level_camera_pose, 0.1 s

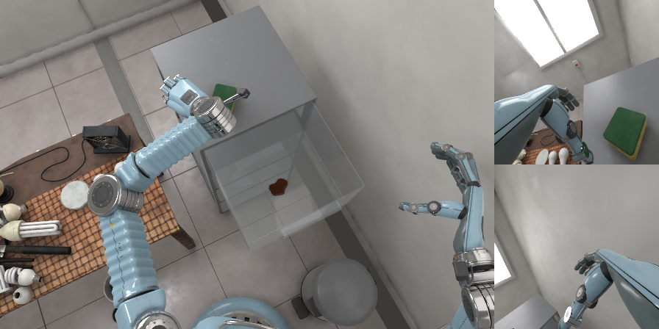R 340 712 222, -69 50 52, 53 -14 84, 108, tips 16 23 126, 25 155 127, 7 155 127, -11 156 122, -28 156 103. L -146 916 499, 14 99 8, 71 -5 -70, 107, tips 16 -27 127, 25 -151 127, 6 -151 127, -11 -152 122, -28 -154 105. Camera 1899, 0 94 33, 100 0 0
R585678305431550552553486584108t500500500i500500500m500500500r500500500l500500500 L463729375514599508571495430107t500500500i500500500m500500500r500500500l500500500

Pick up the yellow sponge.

L474729380505600504578498438107m500500501
